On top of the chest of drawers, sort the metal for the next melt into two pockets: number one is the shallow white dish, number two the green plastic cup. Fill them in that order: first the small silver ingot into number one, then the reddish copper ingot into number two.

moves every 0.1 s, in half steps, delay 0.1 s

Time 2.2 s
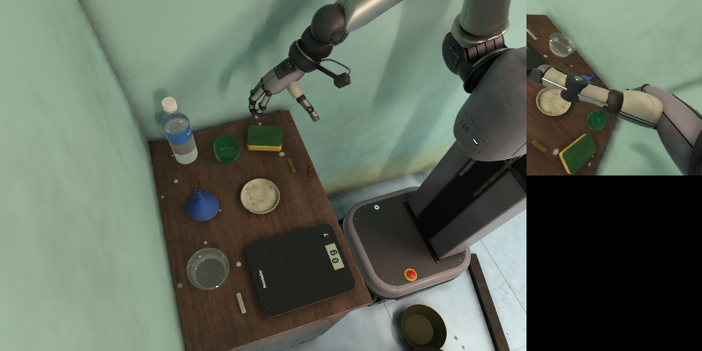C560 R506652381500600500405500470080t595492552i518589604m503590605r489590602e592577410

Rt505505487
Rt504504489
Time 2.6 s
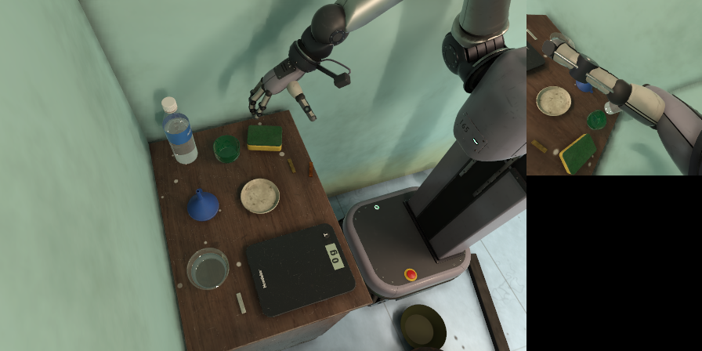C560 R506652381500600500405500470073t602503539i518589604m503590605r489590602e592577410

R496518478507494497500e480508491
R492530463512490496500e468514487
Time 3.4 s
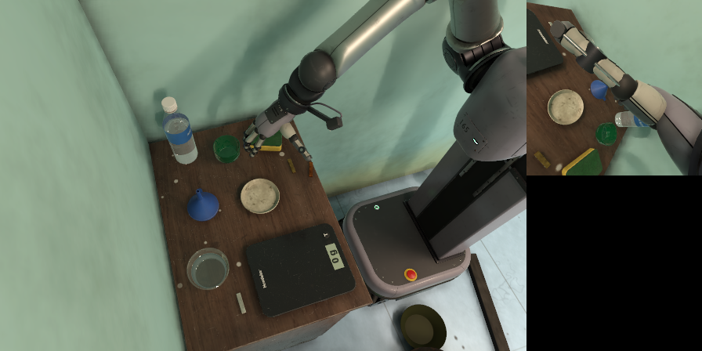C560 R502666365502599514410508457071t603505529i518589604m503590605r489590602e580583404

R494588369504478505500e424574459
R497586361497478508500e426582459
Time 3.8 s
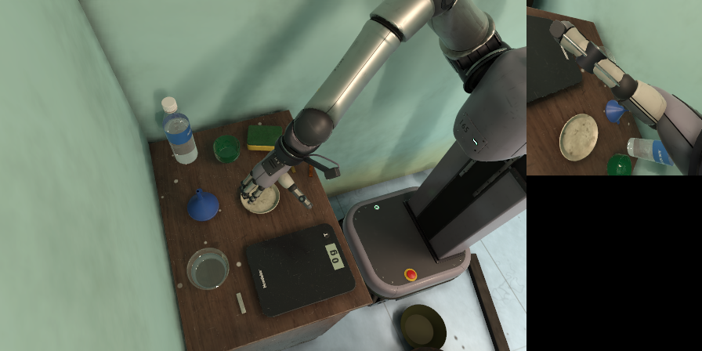C560 R501680344498599516415507447072t603505529i518589604m503590605r489590602e568595397

R507572356475488512500e444600466
R510562363469492510500e451600469
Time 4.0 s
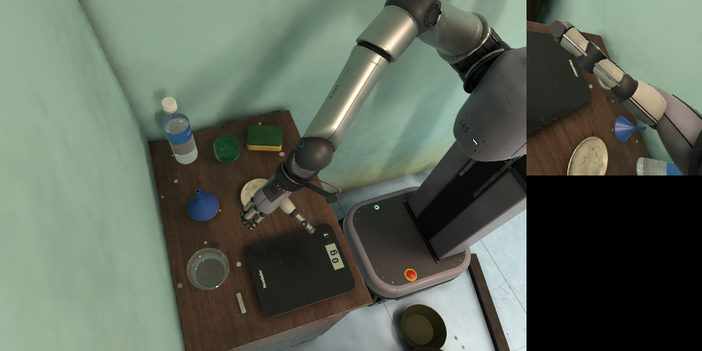C560 R501685335495599513417503444072t603505529i518589604m503590605r489590602e562602394

R510554373465496508500e459600471
R508544386464500507500e468596476
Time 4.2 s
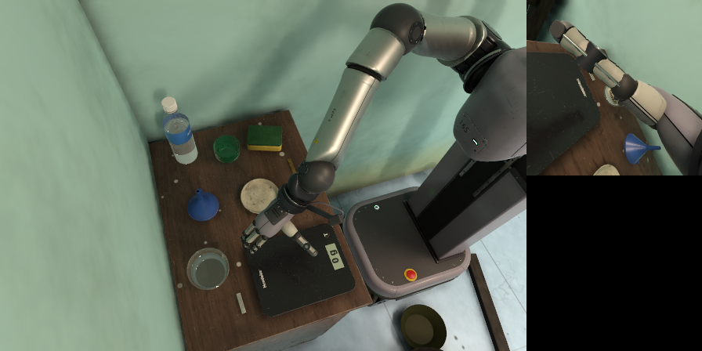C560 R501691324492600505419497442072t603505529i518589604m503590605r489590602e558611391

R505536401464504507500e474592477
R502530416465506505500e481584482
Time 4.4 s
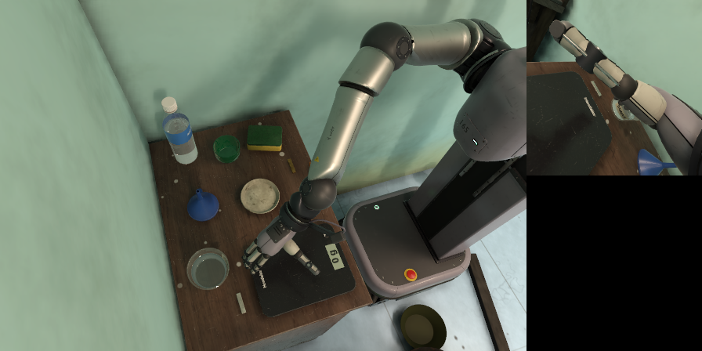C560 R502695314491599496419490442072t603505529i518589604m503590605r489590602e555619389

R499524431468508504500e487574484
R498520447472508502500e491564489
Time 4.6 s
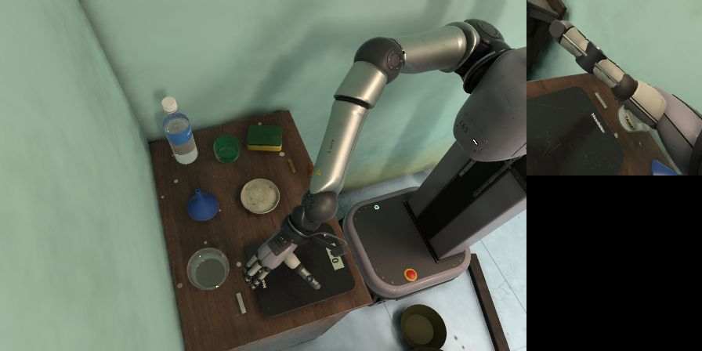C560 R502697306489598486418483445072t603504529i518589604m503590605r489590602e553626388

R497514462477508501500e493552493
R497510473483506500500
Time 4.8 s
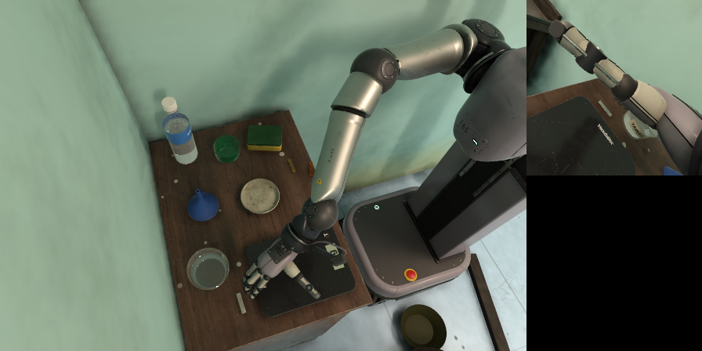C560 R502700300488597477417478449072t603504529i518589604m503590605r489590602e552631386

R499506484487504501500
hold
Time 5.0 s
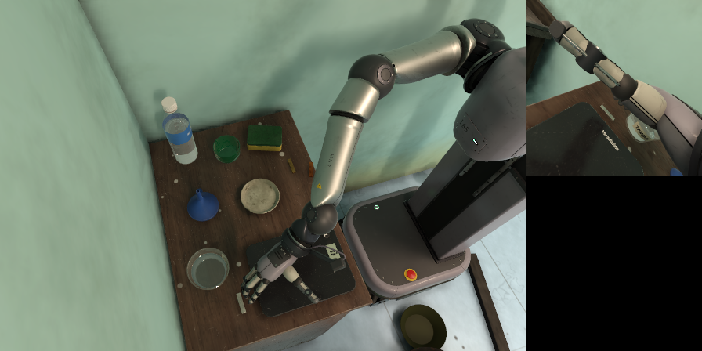C560 R501700298488595473416475451072t603504529i518589604m503590605r489590602e552634386

hold
hold
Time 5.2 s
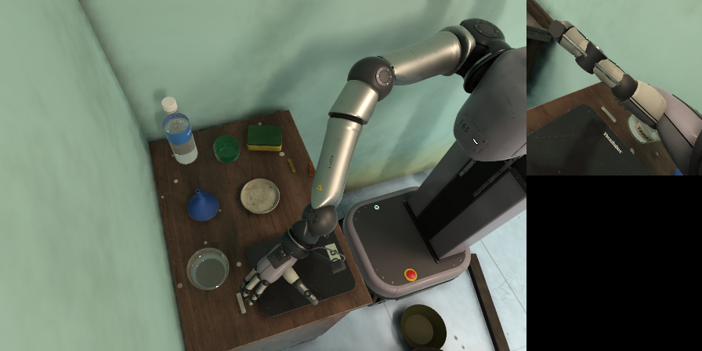C560 R501701297487595471416474452072t603504529i518589604m503590605r489590602e552636386

hold
hold
hold
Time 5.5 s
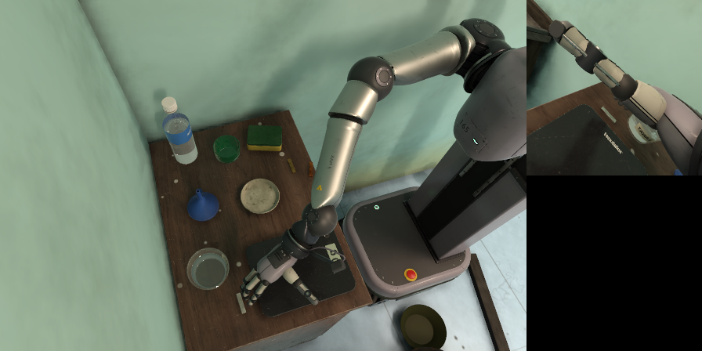C560 R501701297487595471416474453072t603504529i518589604m503590605r489590602e552636386

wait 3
R498514496
R491530492
R488546489
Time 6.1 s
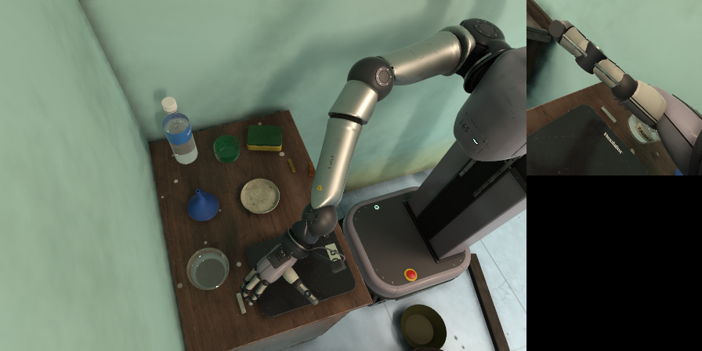C560 R501701297487595470416474453073t603504528i518589604m503590605r489590602e552636386

R488552489500502500500
R493550493
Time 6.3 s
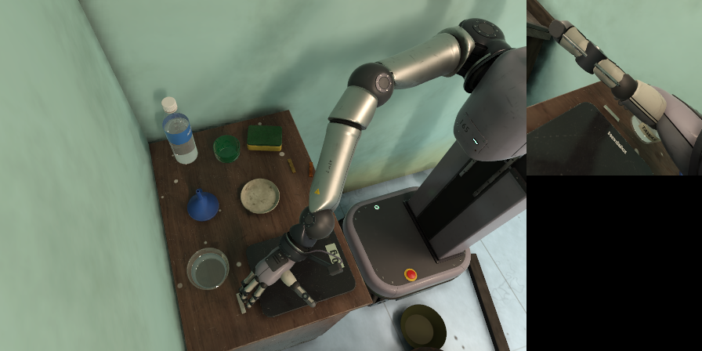C560 R500705296487595471416474453073t603504528i518589604m503590605r489590602e553639384

R498542496
R499526497
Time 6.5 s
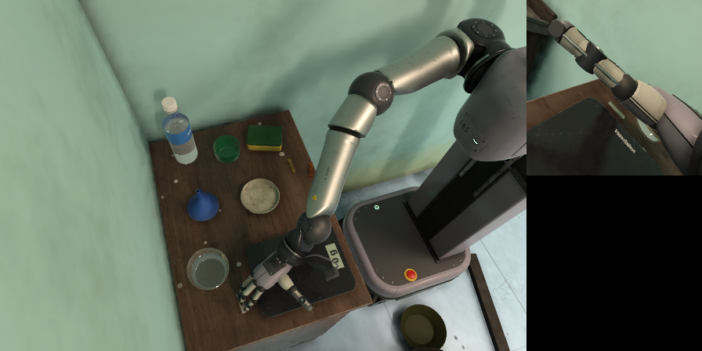C560 R499709295487595471416474453073t603504528i518589604m503590605r489590602e554643382

hold
hold
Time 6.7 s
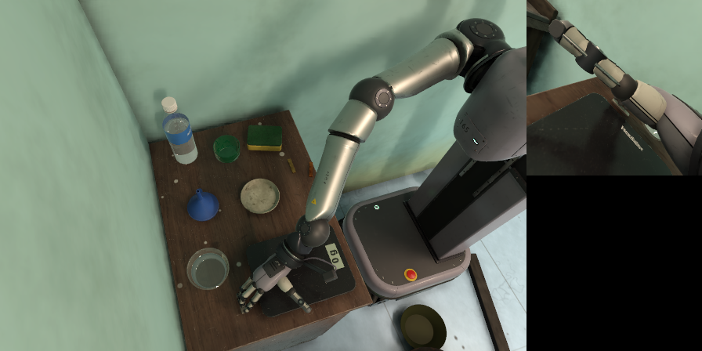C560 R499712295487595471415474453073t603504528i518589604m503590605r489590602e554646381

hold
hold
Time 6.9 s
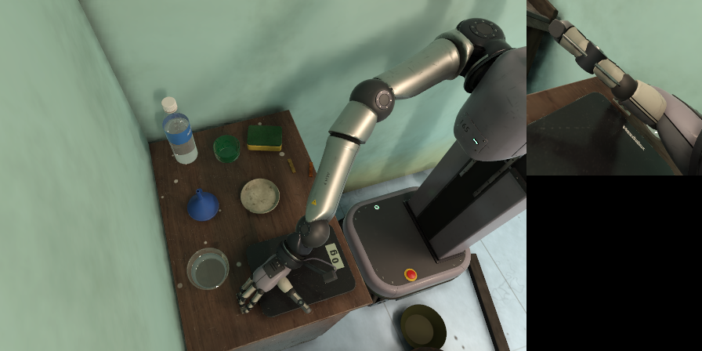C560 R499712295487595470415474453073t603504528i518589604m503590605r489590602e554646381

R504502512
R503504527
